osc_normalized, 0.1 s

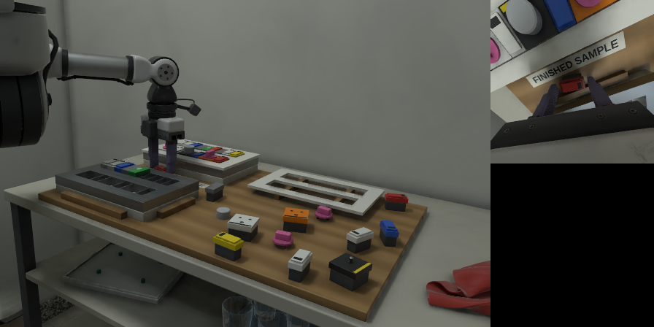R 673 241 52, 0 0 -100, -4 -100 0, 57. Base. Camera 70 -532 339, 73 62 -27, 66 -75 5

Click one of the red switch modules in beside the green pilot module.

[0.001, 0.000, -0.004, 0.000, 0.000, 0.000, 0.65, 0.000, 0.000, 0.000]
